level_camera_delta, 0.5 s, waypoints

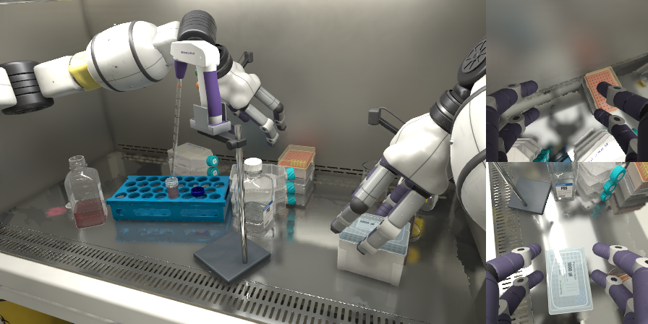R 222 390 575, -41 87 26, 55 0 83, 97, tips 30 -61 235, 29 62 235, -29 62 235, -29 -61 235. L 26 326 969, 39 81 44, 75 0 -66, 112, tips 29 69 235, 29 -68 234, -29 -69 234, -29 69 234. Camera 501, -2 41 91, 100 5 0

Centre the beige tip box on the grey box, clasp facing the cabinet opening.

R440450500506506509501t500500500i500500500m500499500r500500500 L500500499500500500501t500500500i500500500m500500500r500500500
